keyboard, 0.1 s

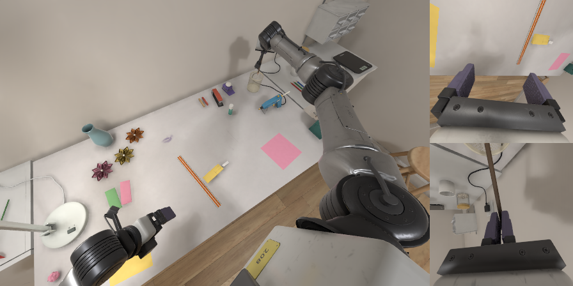R 264 446 793, 18 70 69, -97 0 25, 7. L -175 516 -21, 31 90 29, 67 -43 61, 94. Base. Camera 672, 0 89 46, 100 0 0

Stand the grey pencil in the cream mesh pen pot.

R> a1 f18 s3 x7
